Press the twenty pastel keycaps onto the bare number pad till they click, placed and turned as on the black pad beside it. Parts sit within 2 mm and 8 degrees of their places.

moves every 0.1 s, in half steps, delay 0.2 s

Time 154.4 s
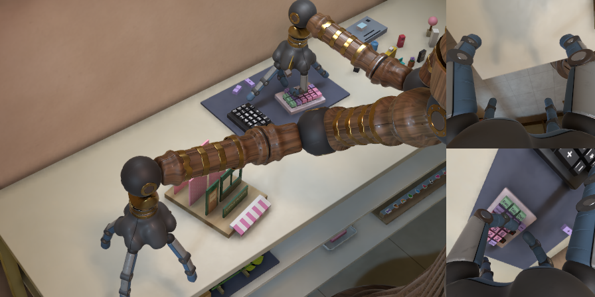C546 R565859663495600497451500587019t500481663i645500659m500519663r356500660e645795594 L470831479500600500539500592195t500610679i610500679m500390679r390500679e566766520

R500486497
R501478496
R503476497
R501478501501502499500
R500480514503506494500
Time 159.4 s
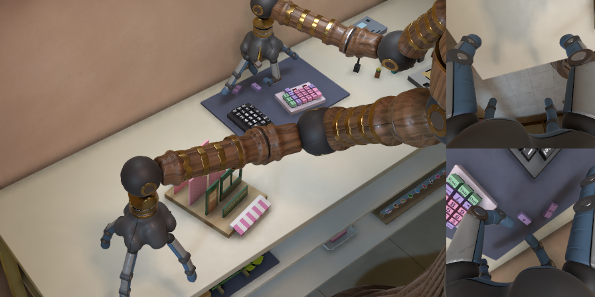C546 R542858674502600501438501578038t500471663i643500660m500529663r354500657e629783617 L470831479500600500539500592195t500610679i610500679m500390679r390500679e566766520

R500496497
hold
hold
R501514499500498500500
R501528499
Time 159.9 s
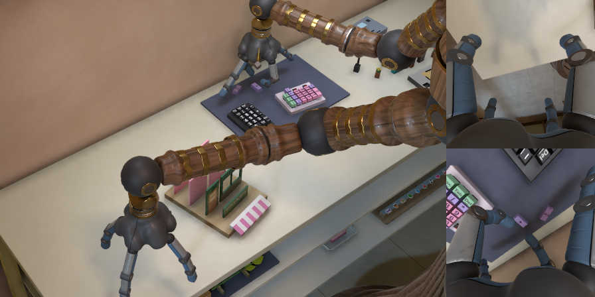C546 R541858673500600500437500578038t500471663i643500660m500529663r354500657e629783617 L470831479500600500539500592195t500610679i610500679m500390679r390500679e566766520

R501530499
R501522499
R501514496
R501508496t500503500i503500497m500497500
Rt500506500m500495500
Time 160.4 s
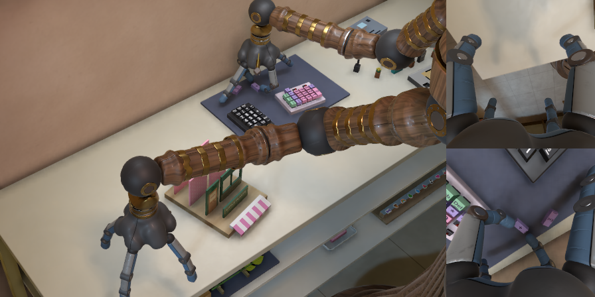C546 R541865674501600500436501577038t500471663i643500660m500529663r354500657e628783617 L470831479500600500539500592195t500610679i610500679m500390679r390500679e566766520

Rm500495500
Rt500505500m500495500
Rt500500499m500499500
Rt500502498i502500498m500496498r502500502
R501498499t500503497i498500501m500494496r507500506
